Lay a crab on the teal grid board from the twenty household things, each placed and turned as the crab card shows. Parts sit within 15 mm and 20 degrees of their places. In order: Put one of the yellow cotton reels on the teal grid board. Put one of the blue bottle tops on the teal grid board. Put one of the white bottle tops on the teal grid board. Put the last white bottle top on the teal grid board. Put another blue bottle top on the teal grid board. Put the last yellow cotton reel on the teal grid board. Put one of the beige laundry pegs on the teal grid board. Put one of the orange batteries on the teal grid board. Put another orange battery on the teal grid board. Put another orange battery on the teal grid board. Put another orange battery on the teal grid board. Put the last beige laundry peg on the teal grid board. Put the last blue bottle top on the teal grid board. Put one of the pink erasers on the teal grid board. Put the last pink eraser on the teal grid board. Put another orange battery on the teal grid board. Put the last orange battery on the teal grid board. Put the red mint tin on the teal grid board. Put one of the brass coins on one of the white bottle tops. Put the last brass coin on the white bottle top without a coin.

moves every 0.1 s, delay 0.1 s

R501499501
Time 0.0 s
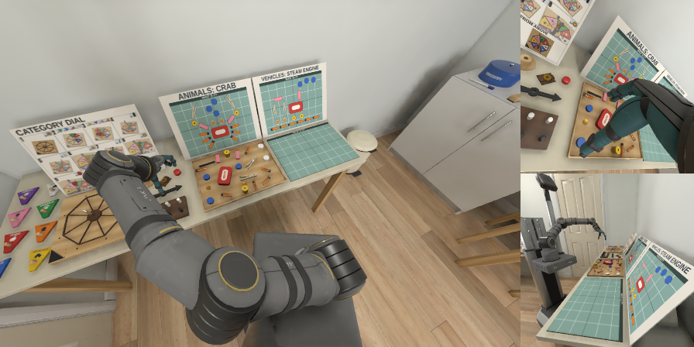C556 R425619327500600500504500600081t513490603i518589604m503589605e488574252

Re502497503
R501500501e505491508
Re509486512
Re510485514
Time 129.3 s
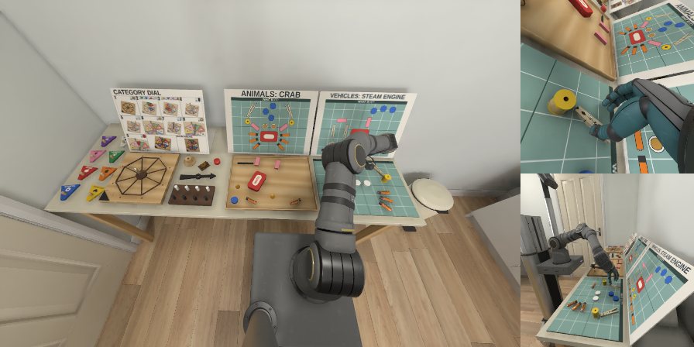C557 R593659369500600500415500552038t512515604i517565605m503565605e556584317

R443479491500517500500
R437489489499519500500
R435496488499520501500
R434499487499521501500
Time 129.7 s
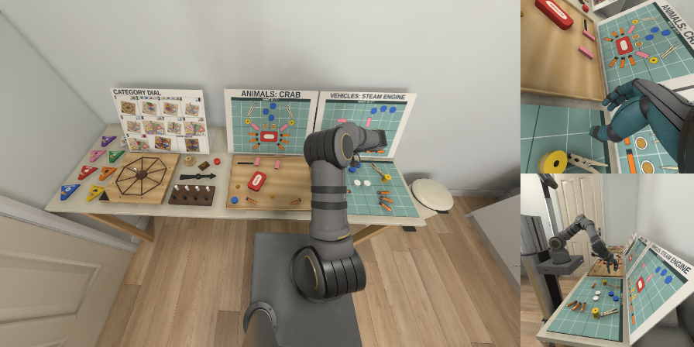C557 R575650366501600501426500567039t512514604i517565605m503565605e539568311

R434500485499521500500
R435500483499520500500
R436500482500520500500
R436500481500520500500
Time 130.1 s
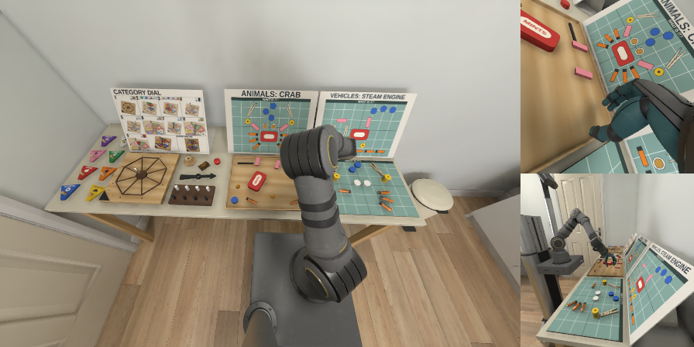C557 R552649361501600500446500584039t512514604i517565605m503565605e524557296

R436500479500520500500
R437500477500520500500e496481453
R438500476500520500500e500485458
R439500474500519500500e501489464
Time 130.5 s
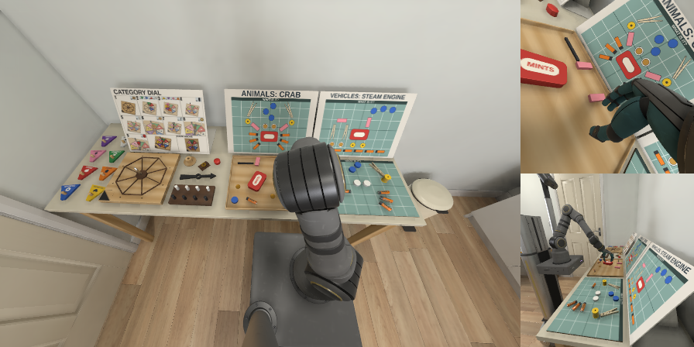C557 R529649354500600501468500595039t512514604i517565605m503565605e520548278

R439500473499519500500e501493470
R440500472499519500500e498497476
R440499472500519500500e494500482
R441500470500519500500e489503485
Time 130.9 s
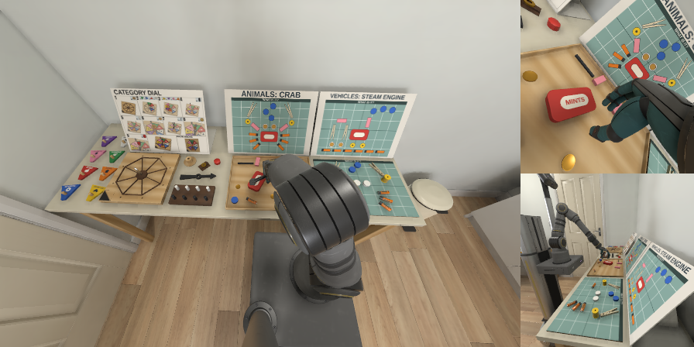C557 R507650345500600500492500600039t512514604i517565605m503565605e520545266

R442501469500519500500e483506488
R443503469500519500500
R450507472500516500500
R462511478500512500500
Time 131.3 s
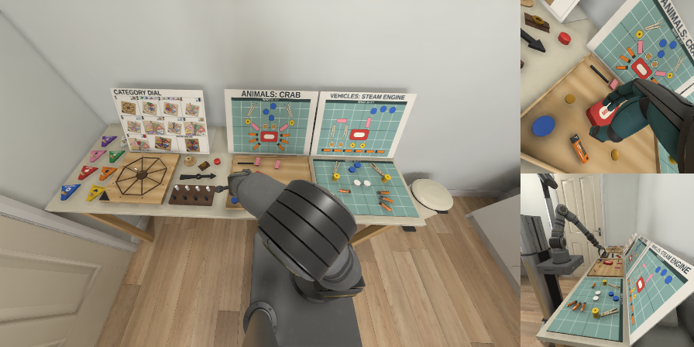C557 R486650334500600500516500599039t512514604i517565605m503565605e515547261

R476511486500508500500
R489507494
hold
hold
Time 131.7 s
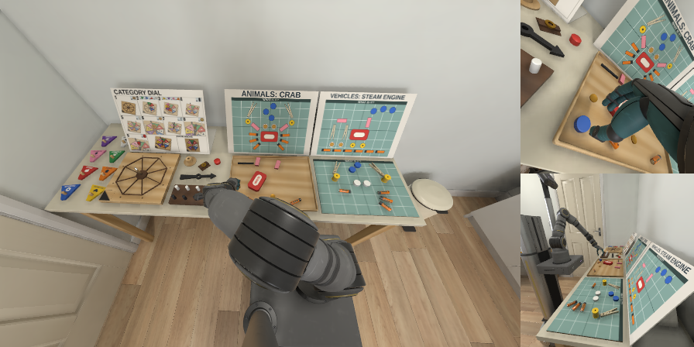C557 R475653328501600500528499596039t512514604i517565605m503565605e507552259

R501500501
hold
R501506501
R502515501
R501525501
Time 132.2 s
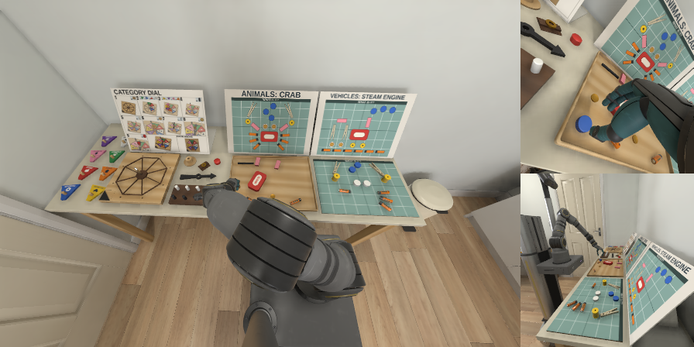C557 R475654328500600500528500596039t512514604i517565605m503565605e506552259

R501530501
R501527500
R501521500500499501500
R501512500
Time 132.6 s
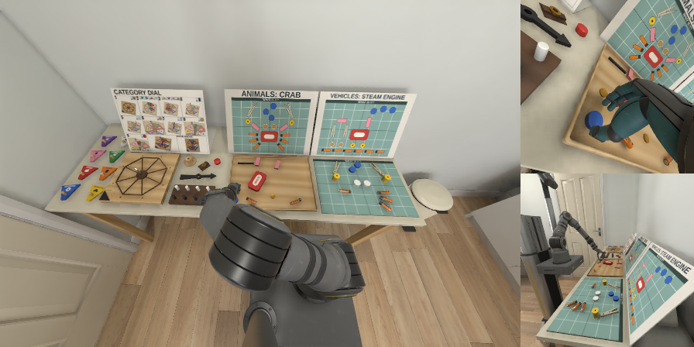C557 R475664328501600500528500596039t512514604i517565605m503565605e499558259

hold
hold
R501500501
hold
hold
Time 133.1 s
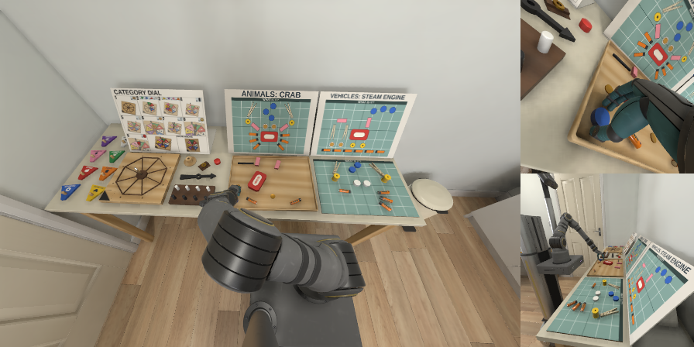C557 R475667328500600500527500596039t512514604i517565605m503565605e497560259

hold
hold
R501499501
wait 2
Rt501505500i500495500m500495500
hold
Rt500505500i500495500m500495500
Rt500504500i500495500m500495500
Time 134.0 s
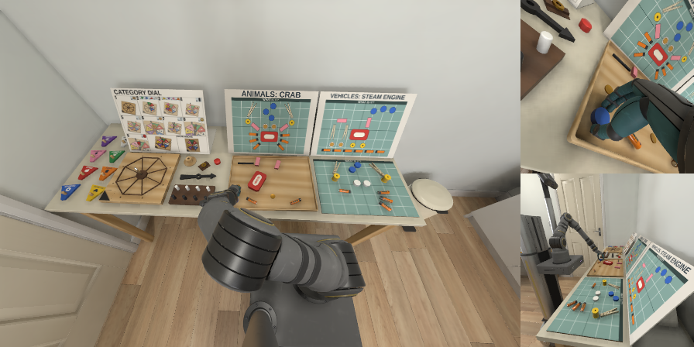C557 R475667328500600500527500596031t513517604i517561605m503561605e497560259

Rt500504500i500495500m500495500
Ri500494500m500495500
Rt500499500i501500500m500497500
Rt500505499i500496499m500499499
R501495500t501511498i500494498m500498499
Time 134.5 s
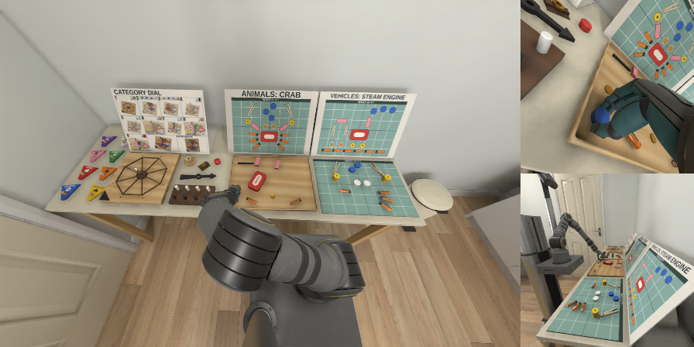C557 R475667328500600500527500596026t513518605i518558606m503557606e497560259

R502487501t501516496i500491497m500497498
R509477505t501514497
R521471510t501514497i499491498m500495499
R535472517
